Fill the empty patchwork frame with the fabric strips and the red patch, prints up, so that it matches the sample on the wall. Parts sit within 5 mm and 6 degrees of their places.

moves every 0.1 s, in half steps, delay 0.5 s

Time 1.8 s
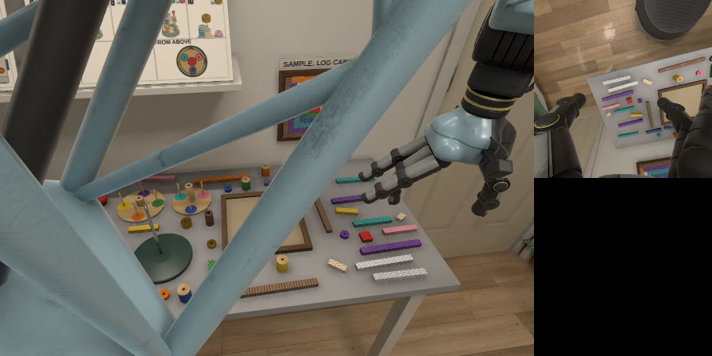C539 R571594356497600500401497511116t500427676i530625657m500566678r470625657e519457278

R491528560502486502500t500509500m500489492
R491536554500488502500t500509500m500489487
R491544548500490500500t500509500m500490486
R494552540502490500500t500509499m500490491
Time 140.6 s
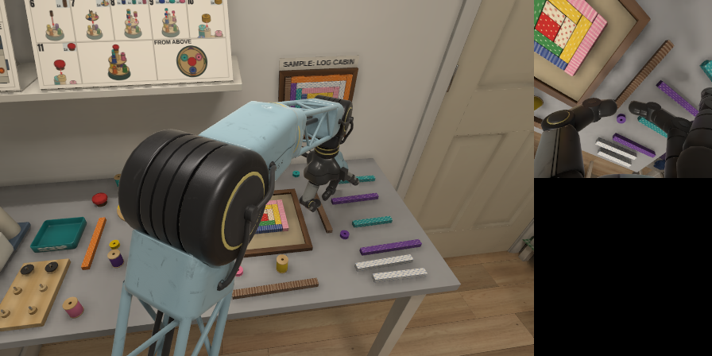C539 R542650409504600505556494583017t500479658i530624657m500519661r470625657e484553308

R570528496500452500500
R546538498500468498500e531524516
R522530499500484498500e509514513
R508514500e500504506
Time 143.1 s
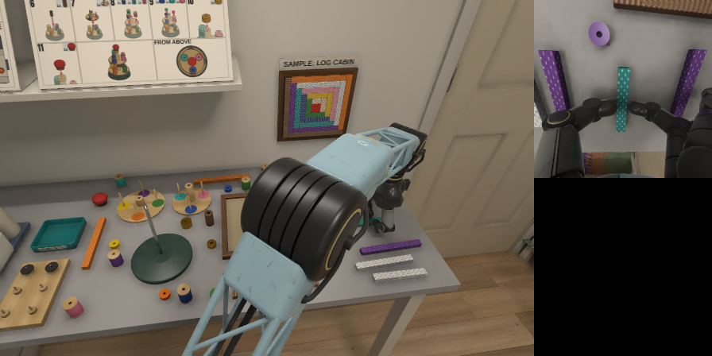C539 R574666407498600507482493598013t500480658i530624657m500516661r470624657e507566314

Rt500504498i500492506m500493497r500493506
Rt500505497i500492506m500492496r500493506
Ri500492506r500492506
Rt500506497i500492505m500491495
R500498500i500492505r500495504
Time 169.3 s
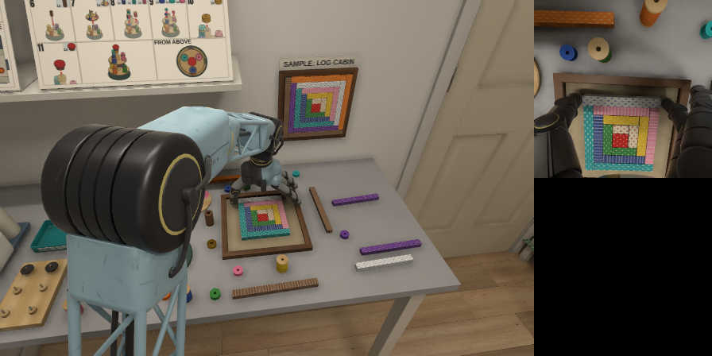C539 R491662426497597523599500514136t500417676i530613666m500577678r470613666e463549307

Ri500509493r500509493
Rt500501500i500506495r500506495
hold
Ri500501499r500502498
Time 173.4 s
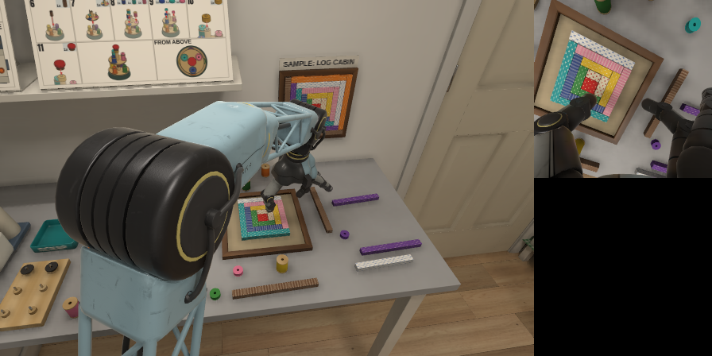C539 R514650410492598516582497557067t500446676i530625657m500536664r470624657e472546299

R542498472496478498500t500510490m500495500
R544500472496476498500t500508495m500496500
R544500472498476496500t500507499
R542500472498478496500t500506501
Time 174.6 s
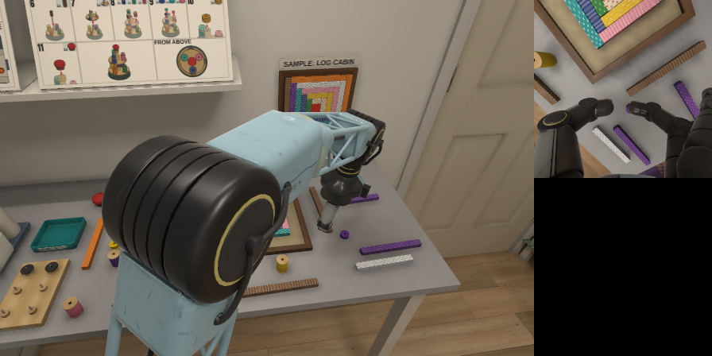C539 R541651392493599508543496590020t500475658i530625657m500519660r470624657e482547296

R542504472498476496500t500501501i500501499m500503502r500501499
R542506472500476496500r500501499
R542506472500478496500i500503497r500503497
R539508474500478496500m500501500
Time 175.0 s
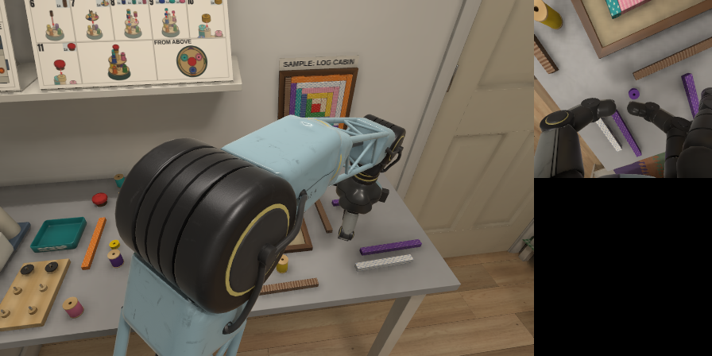C539 R550651386494600507526495596015t500478657i530624658m500516658r470623658e485547294

R537508474500478496500
R537510474500480496500r500504497
R535512476500482496500e508504502
R531512480500484498500r500502498e502504506
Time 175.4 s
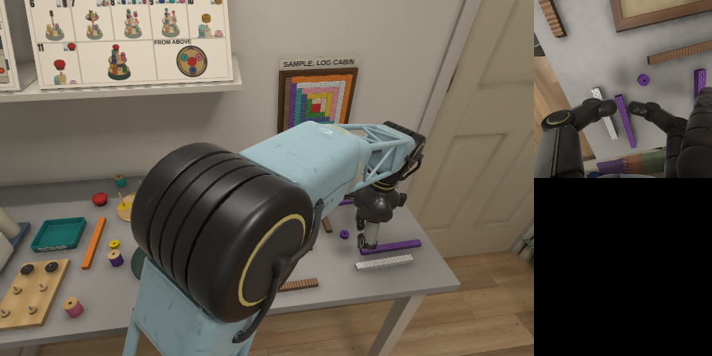C539 R559652380496600506508495600016t500479658i530623659m500518660r470622659e488548293

R525512483500486498500e504504506
R519514489500490498500e502502504
R513514491500492498500e500502506
R510514493500494498500
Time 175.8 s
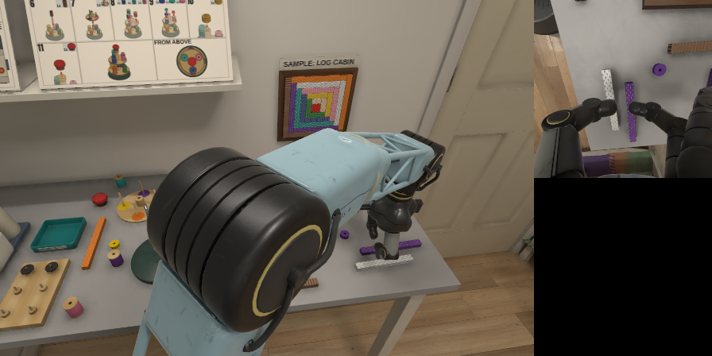C539 R567654374497600506492494600017t500479658i530622659m500519660r470624657e491548292

R508514494500494498500
R506508496
hold
hold
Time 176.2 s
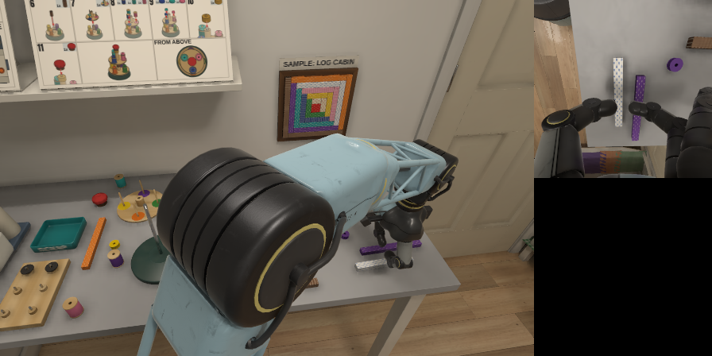C539 R571658371498600506483494598017t500479658i530622659m500519660r470625657e492549294

hold
R498512500502500500500
R498524500
R500528500
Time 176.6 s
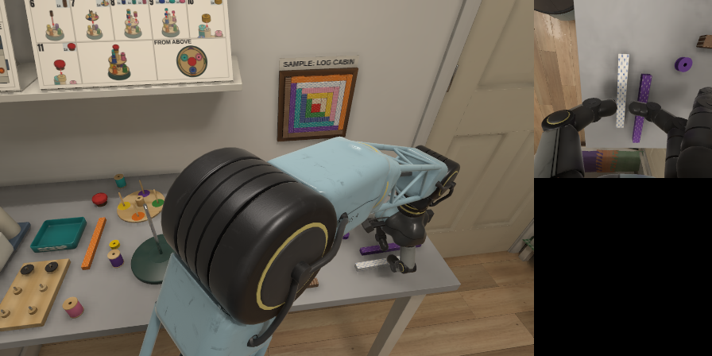C539 R572659371499600506481494598017t500479658i530622659m500519660r470625657e492550294

R500526502500502500500
R500518500
R500512500
hold
hold
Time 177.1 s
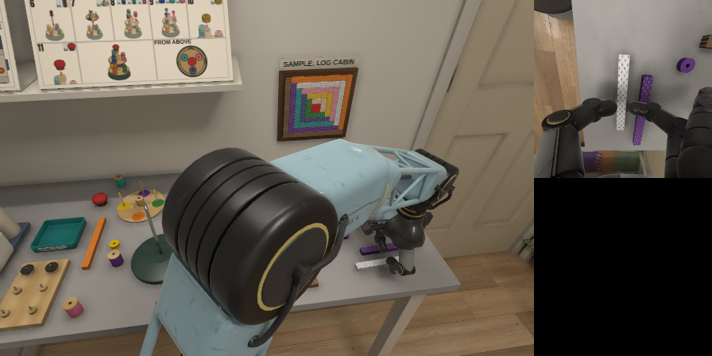C539 R572663371499600507481493598017t500479658i530622659m500519660r470625657e493550295

hold
Rt500502500i500503498m500498500
Rt500505500m500495500
Rt500505500
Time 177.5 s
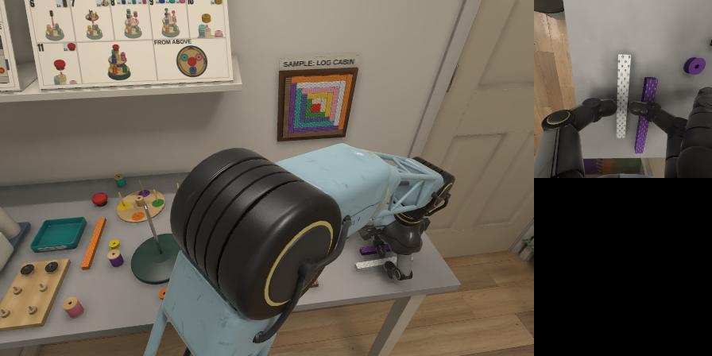C539 R572666371499600507482493598017t500479658i530622659m500519660r470625657e494551296

Rt500505500m500495500
Rt500500499m500498499
Rt500502498i500497503m500495497r500496504
Ri500494505r500493506
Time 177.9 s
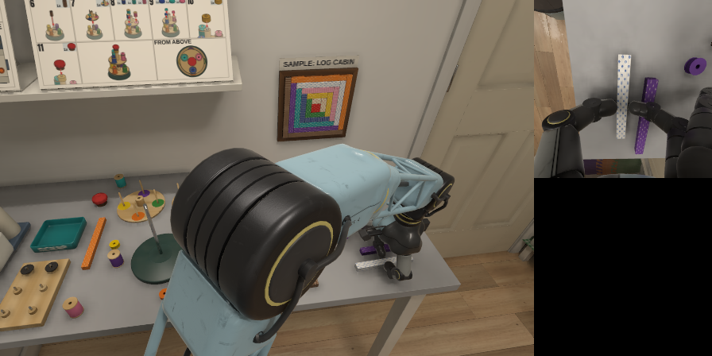C539 R572666371499600507482493598013t500480658i530623658m500517660r470625657e494551295

Rt500503498i500493506m500494497r500493506
Rt500504498i500492506m500493497r500494505
Ri500492506r500493505
Rt500505497i500492506m500492496r500493505
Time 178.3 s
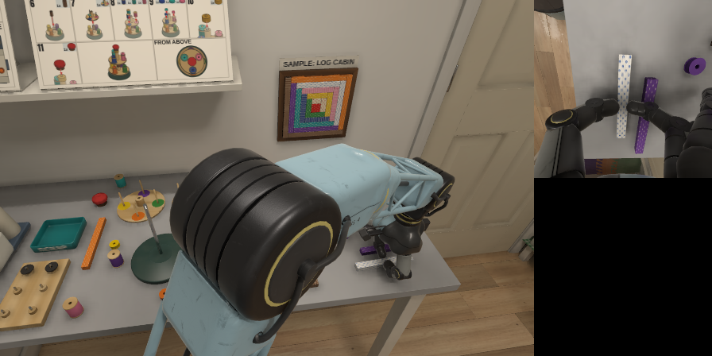C539 R572666371499600507482493598010t500482658i530624657m500515660r470624657e494551295

R500496500i500492505m500491495r500493505
R496480502500496502500t500504498i500492505m500493497r500492505
R490458507500490502500i500492505m500494497r500492505
R467444524500474500500t500503499i500493504m500495498r500495503
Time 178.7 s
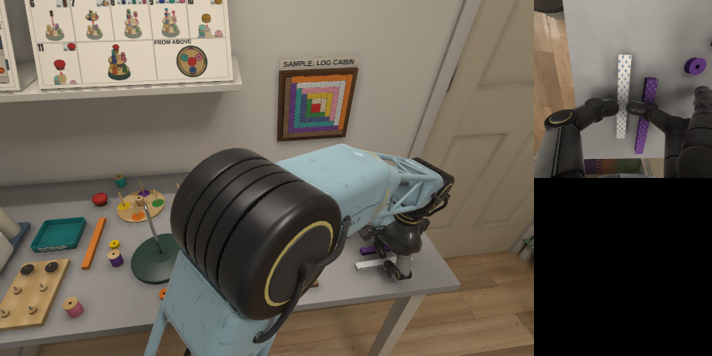C539 R572666371499600507482493598010t500482658i530613666m500515660r470614666e494551295

R442442541500458500500i500497502m500496498
R423454554500444500500t500502499i500501499r500500499
R415470559500436498500i500505497r500502498
R408484563500434498500i500506496m500497499r500505497
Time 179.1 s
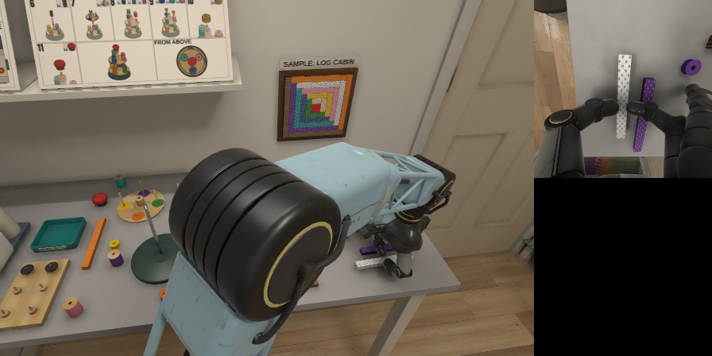C539 R571660372498600507476493597010t500482658i530604672m500515660r470605672e493550294

R406492563500434500500i500507496r500506497
R408496563500434502500i500506496r500505497
R408500565500434500500i500505497r500504497
R408504563500434500500
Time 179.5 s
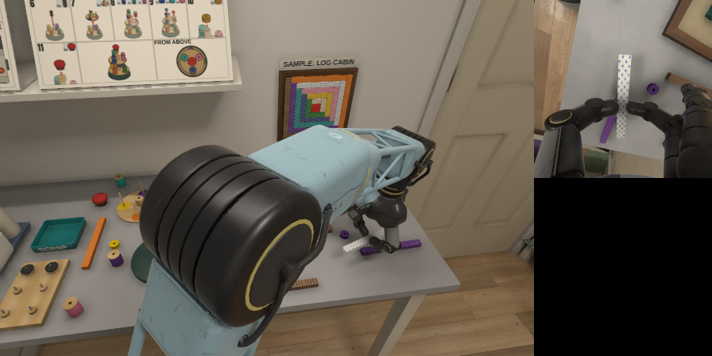C539 R553652384496600505437494578010t500482658i530605671m500515660r470605671e488548293

R408508563500434500500i500503498r500503498
R413516561500436500500t500501499
R421524556502442502500r500502499
R444534539502460502500i500501499
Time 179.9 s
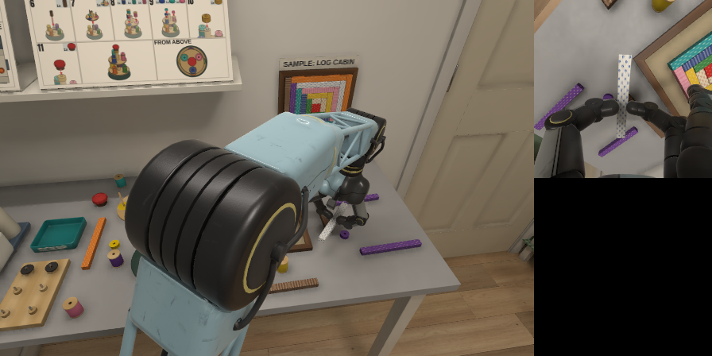C539 R536651396495600503410494544010t500482658i530611667m500515661r470611668e485548297

R469536520502478500500
R485524509500490500500
hold
hold
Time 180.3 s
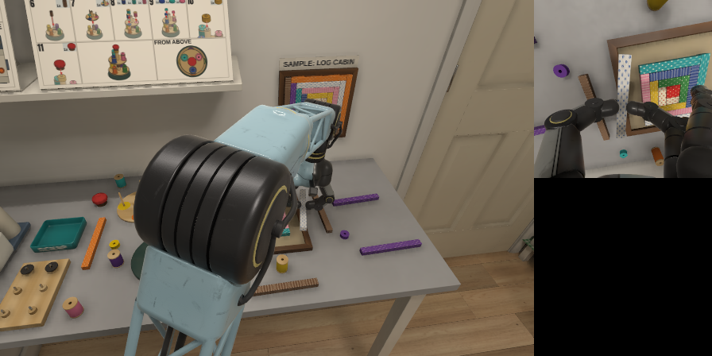C539 R517654409494600500400494497010t500482658i530614666m500515661r470614665e485551304

hold
R500504500
R500510502498500502500
R500516502
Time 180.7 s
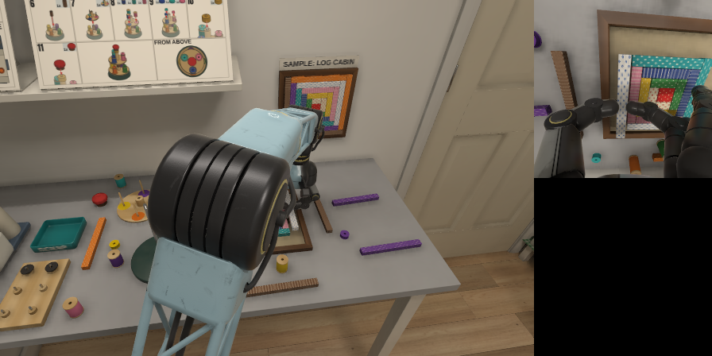C539 R513659412494600499401494486010t500481658i530614665m500515661r470615665e485553307

R500520500
R496514498
R494508500
R494502500
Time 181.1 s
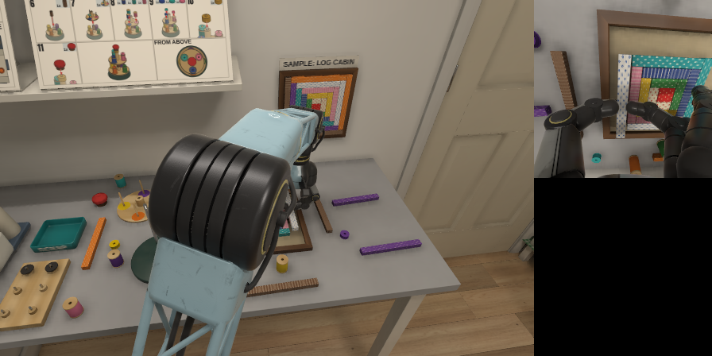C539 R513661412493600499401493486010t500481658i530614665m500515661r470615665e486554308

hold
hold
R500500500
hold
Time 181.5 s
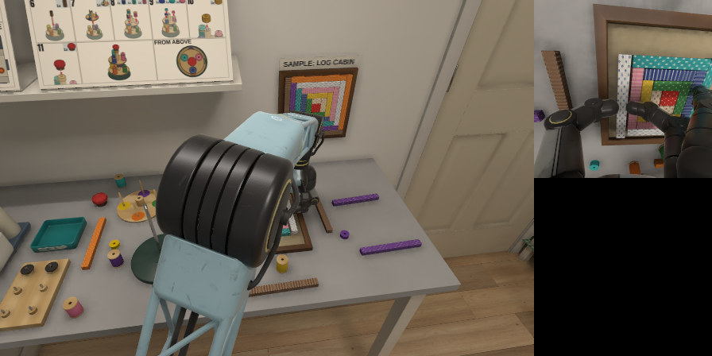C539 R512663412493600498401493486010t500481658i530614665m500515661r470615665e486554309

hold
R500502500m500499499
Rt500499500m500499500
Rm500501500
R500494498
R504478500500504498500t500498500i500502498m500504500r500502498
R512460503500510498500i500506495m500504500r500506495
R533452512500526500500i500508494r500508494
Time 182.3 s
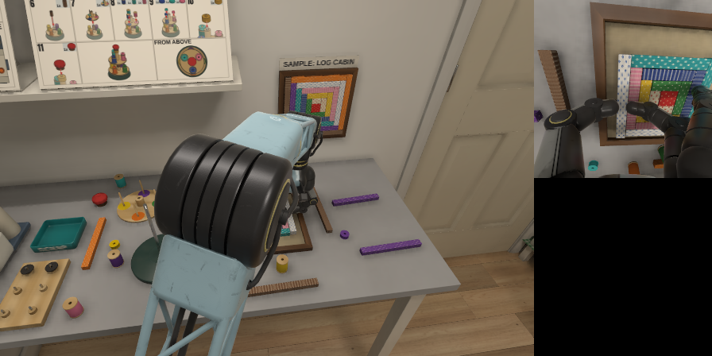C539 R512664412493600498401493486010t500481658i530614665m500515660r470615665e486554309

R557454519498544500500r500507495
R573466526500558500500i500504497r500504497
R578478530500564500500i500502498
R584488531500566500500r500501499
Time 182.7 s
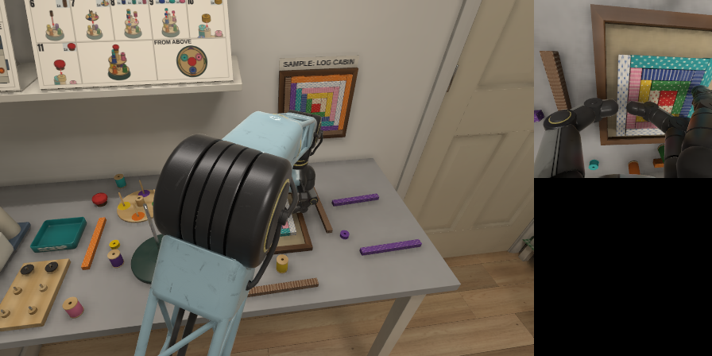C539 R512661412494600499401494488013t500480658i530615664m500517661r470615664e485553308

R584496531500566500500i500501499r500501499
R582498530502568498500
R582502530502568498500
R582506530502566498500
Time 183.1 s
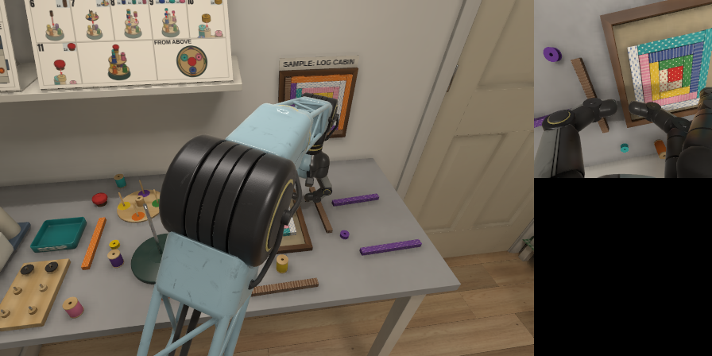C539 R525652416493600501403493523016t500479658i530623658m500519661r470623658e489557312

R582510530500564498500
R578518530500562498500
R569526528502556498500
R551534519502540498500
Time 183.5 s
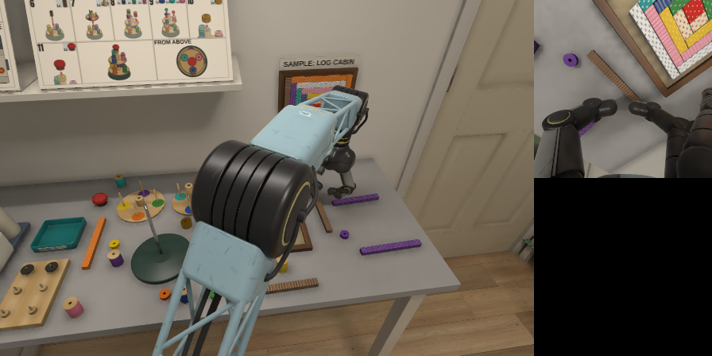C539 R543651423495600504427493568016t500479658i530625657m500519661r470624657e495564320

R529536512502522498500
R512526505500510498500
hold
hold
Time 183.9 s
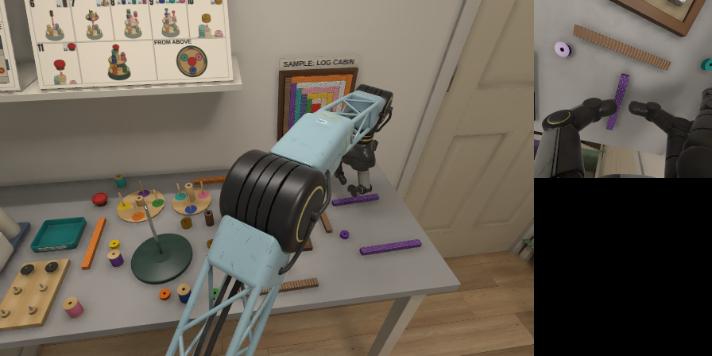C539 R563654430497600506471494596017t500479658i530625657m500519661r470624657e501575330

hold
R502512496502494502500
R502524492502492502500
R504530492
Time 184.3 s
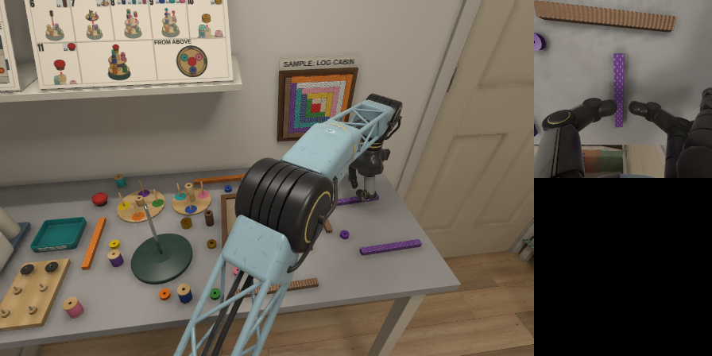C539 R566659432499600506482494598017t500479658i530625657m500519661r470624657e503578332

R500524498500498500500
R502518498
R500512500
R500504500
